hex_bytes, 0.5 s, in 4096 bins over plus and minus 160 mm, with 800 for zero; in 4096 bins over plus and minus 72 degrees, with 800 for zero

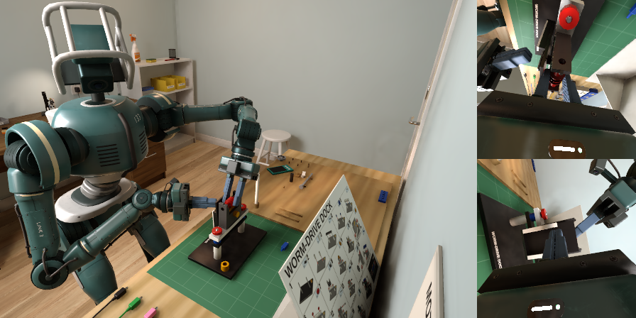R -66 501 748, 100 1 0, 1 -100 -1, 0. L -10 467 713, -22 88 -43, 86 -3 -51, 25. Base. Camera 637, 1 42 91, 100 -3 0

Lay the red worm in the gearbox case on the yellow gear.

800800800800800800F4580780280C800800800A37800800800
